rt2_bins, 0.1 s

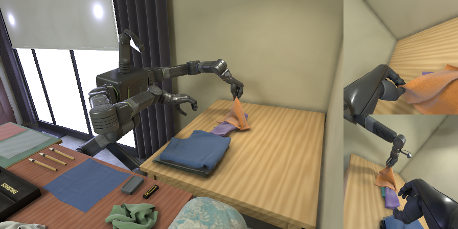R 451 -8 937, 33 34 -88, 62 63 47, 36, tips 15 21 124, 21 72 125, 4 73 125, -12 73 121, -27 76 109. L 623 315 912, 0 0 -100, -85 -53 0, 0, tips 14 -41 124, 22 -52 126, 7 -51 126, -12 -47 122, -27 -48 109. Base. Camera 916 -1047 1413, -44 81 -40, 89 45 -7

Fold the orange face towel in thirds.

0 128 128 128 128 128 128 158 128 128 128 128 128 128 128 128 128 128 128 128 128 128 128 135 133 129 128 128 118 255 128 128 128 128 128 128 128 128 128 128 128 128 128 128 128 128 128 128
